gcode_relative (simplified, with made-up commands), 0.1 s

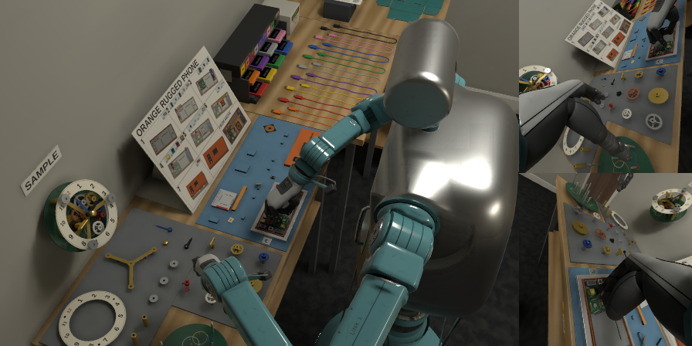R 374 -20 39, 0 0 -100, 72 69 0, 0, tips 21 44 81, 17 50 125, 6 44 75. L 422 302 150, 0 0 -100, -77 64 0, 96, tips 15 12 123, 21 -106 124, 4 -106 125. Base. Camera 88 891 1253, 24 -64 -73, -94 -34 -1

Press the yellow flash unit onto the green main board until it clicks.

T1 G91 G1 X-0.5 Y0.0 Z-2.4
T1 M100 (index) 0.1 -0.9 -1.0
